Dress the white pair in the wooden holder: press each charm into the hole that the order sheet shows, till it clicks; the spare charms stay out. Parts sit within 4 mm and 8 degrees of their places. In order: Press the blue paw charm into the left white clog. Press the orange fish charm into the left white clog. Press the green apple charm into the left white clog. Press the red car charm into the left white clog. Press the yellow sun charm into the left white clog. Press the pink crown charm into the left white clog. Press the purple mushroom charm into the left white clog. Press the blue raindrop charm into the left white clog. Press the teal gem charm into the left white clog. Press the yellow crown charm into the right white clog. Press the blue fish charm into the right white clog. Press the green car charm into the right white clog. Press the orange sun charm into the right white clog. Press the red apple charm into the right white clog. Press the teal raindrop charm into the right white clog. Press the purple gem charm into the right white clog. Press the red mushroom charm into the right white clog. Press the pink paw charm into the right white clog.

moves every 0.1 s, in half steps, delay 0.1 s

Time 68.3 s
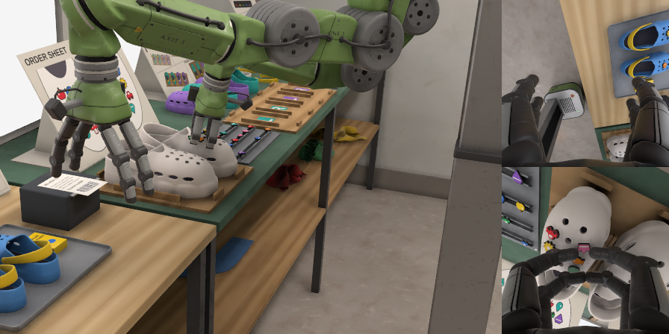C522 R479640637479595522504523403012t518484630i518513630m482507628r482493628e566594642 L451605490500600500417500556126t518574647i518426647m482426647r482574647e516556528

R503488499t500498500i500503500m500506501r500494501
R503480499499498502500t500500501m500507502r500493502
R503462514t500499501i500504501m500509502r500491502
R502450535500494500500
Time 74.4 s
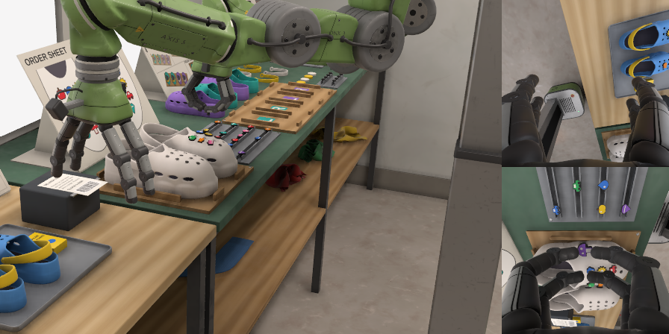C522 R480631662488599491594508466014t519485631i518515632m482509629r482490630e562588655 L451605490500600501417500556126t518574647i518426647m482426647r482574647e516556528

R503500408499500502500t500505497i500491496m500497498r500504498
R502500424t500506497i500491496m500496498r500504498
R502500448i500490495m500497498r500503498
R502500475499500502500m500498499
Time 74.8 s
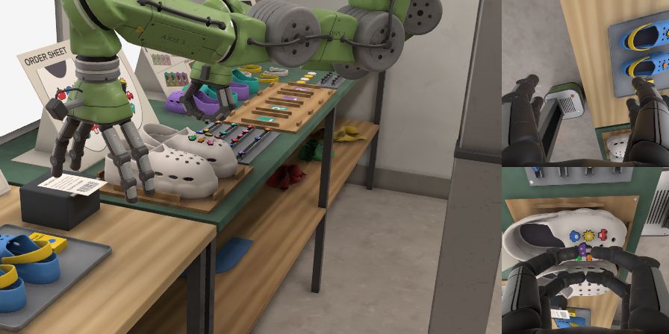C522 R480631643486599491593510466014t519485631i518515632m482507628r482493628e563589649 L451605490500600501417500556126t518574647i518426647m482426647r482574647e516556528

R503500492i500491496m500499500r500501500
Rt500505497i500492496m500500501r500500501
Ri500493496m500501500r500499500
R504500501t500504498i500494497m500502501r500498501
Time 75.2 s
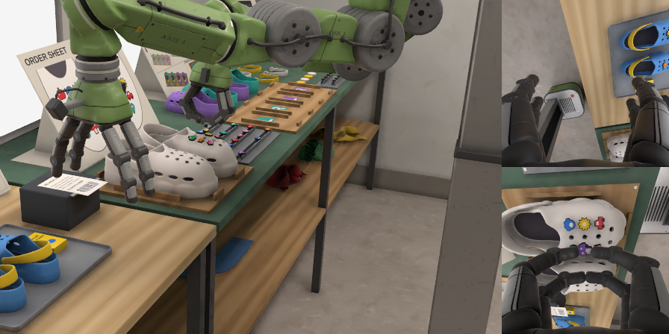C522 R480631640486599491593510466014t519485632i518515632m482507628r482493628e564590648 L451605490500600500417500556126t518574647i518426647m482426647r482574647e516556528

R501512503498498499500i500495497
R499526502
R499530504
R501526503i500494497
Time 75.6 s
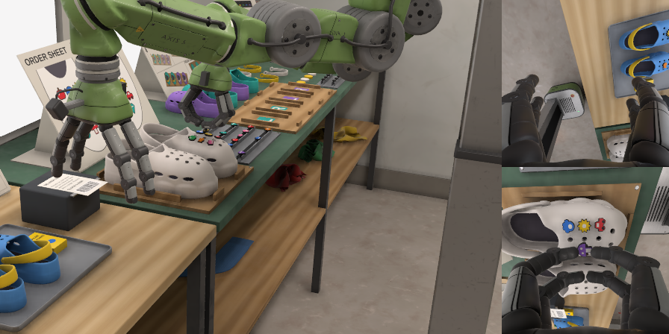C522 R480634640486599490594510467014t519485632i518515632m482509629r482491629e564590648 L451605490500600501417500556126t518574647i518426647m482426647r482574647e516556528

R501518503
R501512503m500499500r500501500
R501508503
R502508501t500505497i499493497m500499499r500501499
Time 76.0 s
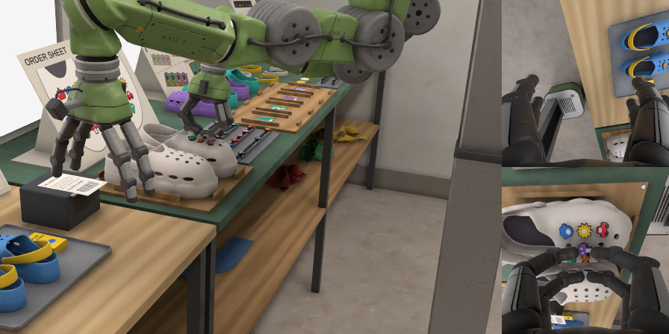C522 R479638640486599490594510466014t519485632i518515631m482509629r482491629e564591648 L451605490500600501417500556126t518574647i518426647m482426647r482574647e516556528

hold
hold
hold
R506510502
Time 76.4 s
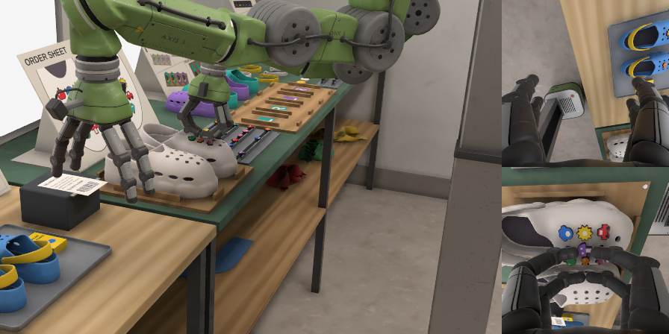C522 R479639640486599490594510467014t519485631i518515632m482508628r482492628e564592648 L451605490500600501417500556126t518574647i518426647m482426647r482574647e516556528

R506518502
R506522502
R508526503t500507498i499490496m500497499r500503499
Rt500509496i499487494m500494496r500506496
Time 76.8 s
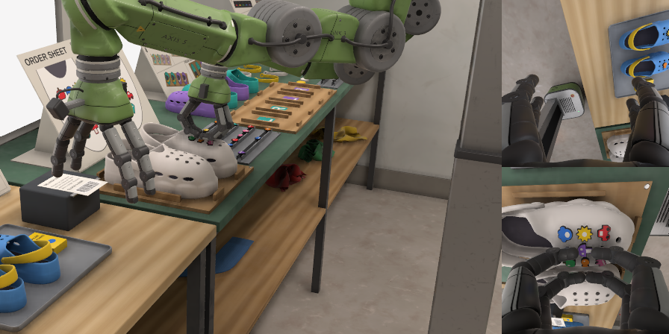C522 R479640640485598491594511467015t519484630i518515630m482508628r482492628e564592648 L451605490500600501417500556126t518574647i518426647m482426647r482574647e516556528

Rt500510496i500485494m500493496r500507496
R508522503
Ri500485494
R508520503
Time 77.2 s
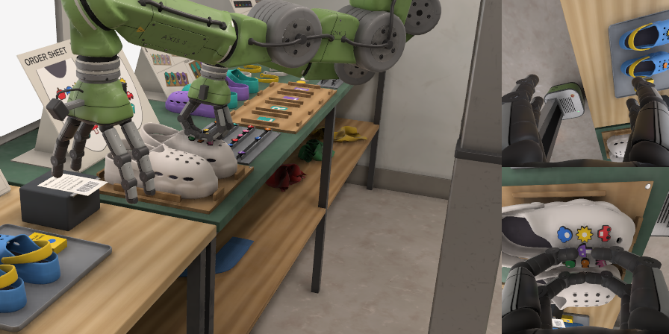C522 R479641640485598491594511467015t519484629i518515630m482506627r482494627e564592648 L451605490500600501417500556126t518574647i518426647m482426647r482574647e516556528

R506508502
R506496502t500508498i500488496m500496498r500505498
R504494501494500500500t500503498i500496498m500498499r500502499
R504494501493500502500t500499499i500500499m500501500r500499500
Rt500498499i500501499
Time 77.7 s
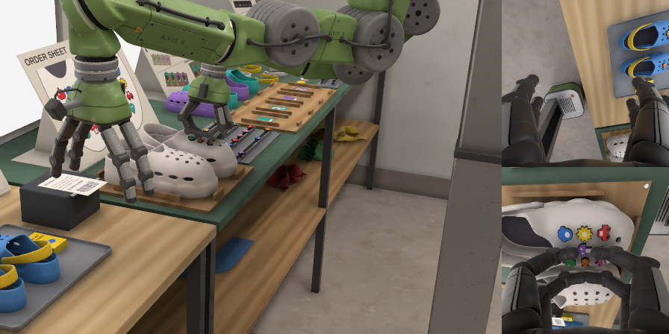C522 R479640640486598489594510466014t519484631i518515631m482506628r482494628e564592649 L451605490500600500417500556126t518574647i518426647m482426647r482574647e516556528

R504492501t500497499i500503499m500502500r500498500
R504486501m500503500r500497500
R505478504t500500501m500507501r500493501
R509466516498506499500t500502501i500500501m500507502r500493502
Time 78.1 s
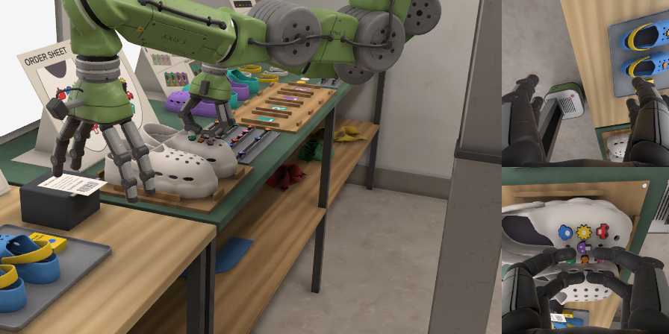C522 R480638640485598488594510466020t519482629i518517630m482509628r482491628e565592649 L451605490500600501417500556126t518574647i518426647m482426647r482574647e516556528

R514460533498514499500m500506502
R515468541501524498500r500497502
R512482545501532498500m500502501
R509492541499536497500
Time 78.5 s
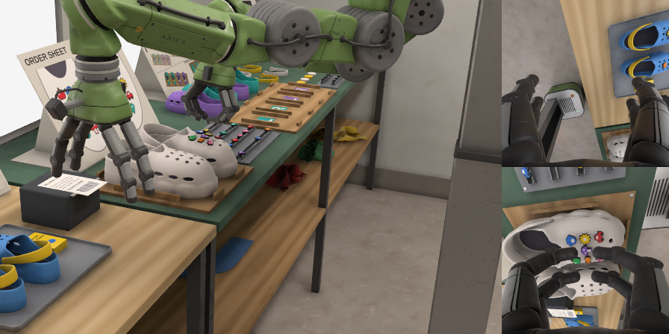C522 R482631647484598490589509455017t519484630i518517631m482516630r482484630e566591650 L451605490500600501417500556126t518574647i518426647m482426647r482574647e516556528

R507496539499536497500
R507498539499536497500r500499500
R507500539499538497500
R509502539499538497500
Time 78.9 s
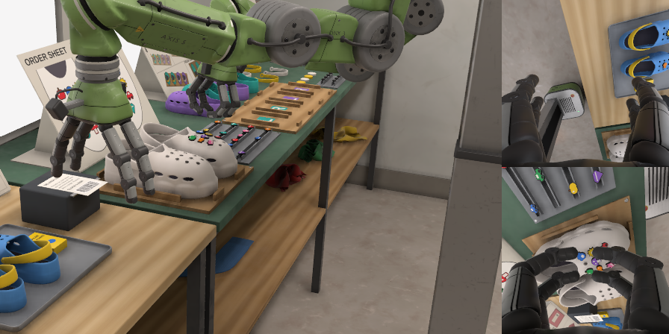C522 R483630654484598492576507435017t519484630i518517631m482516630r482484631e567591652 L451605490500600501417500556126t518574647i518426647m482426647r482574647e516556528

R509502539499536497500
R509506539499536497500
R509508539499538497500
R510512538501538498500
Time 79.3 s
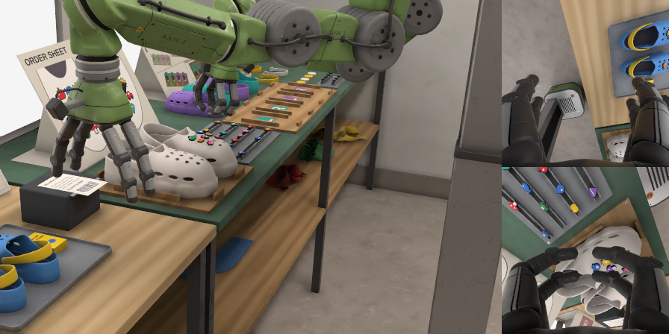C522 R484632663484599496553505415017t519484630i518517631m482516630r482483631e567592654 L451605490500600501417500556126t518574647i518426647m482426647r482574647e516556528

R510512538501536498500
R509516535499536497500
R509518535498538499500
R511522534498538499500
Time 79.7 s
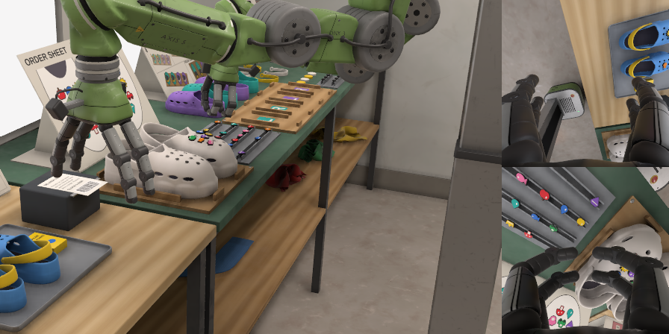C522 R486635671485599499528504404017t519484630i518517631m482516630r482483631e568593655 L451605490500600501417500556126t518574647i518426647m482426647r482574647e516556528

R511522534498536499500
R510522531498536499500
R510522531498536499500
R510524531498538499500
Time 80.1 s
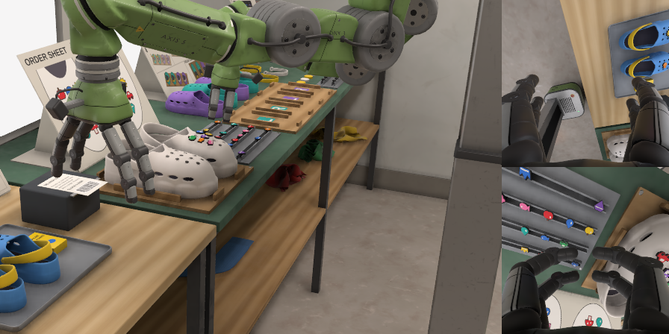C522 R488640678486599502501502400017t519484630i518517631m482516630r482483631e569595656 L451605490500600501417500556126t518574647i518426647m482426647r482574647e516556528

R511526529497538501500
R511534529497536501500
R513538530498534499500
R510542525500524500500
